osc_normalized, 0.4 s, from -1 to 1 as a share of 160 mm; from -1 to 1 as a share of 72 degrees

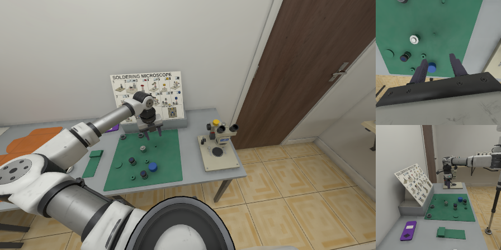R 698 113 158, -1 0 -100, 30 -95 0, 54. Base. Camera 250 -11 678, 69 -9 -72, -13 -99 0

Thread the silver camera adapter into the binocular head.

[0.083, 0.468, -0.303, -0.002, -0.006, 0.312, 0.03, 0.000, 0.000, 0.000]
